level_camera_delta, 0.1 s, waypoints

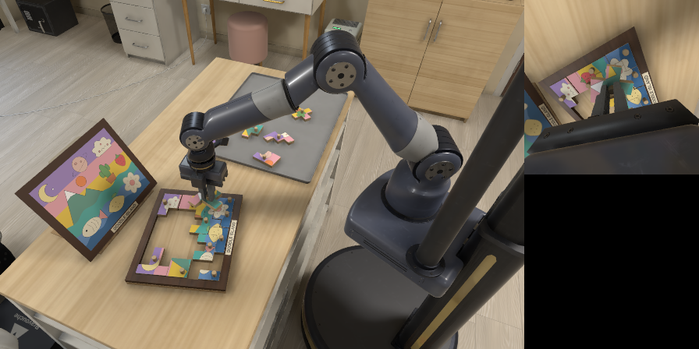R -148 756 643, 1 100 0, 96 0 -28, 11. Base. Camera 1645, 0 72 69, 100 0 0

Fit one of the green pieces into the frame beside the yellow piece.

R482501470499486500490 B500500500
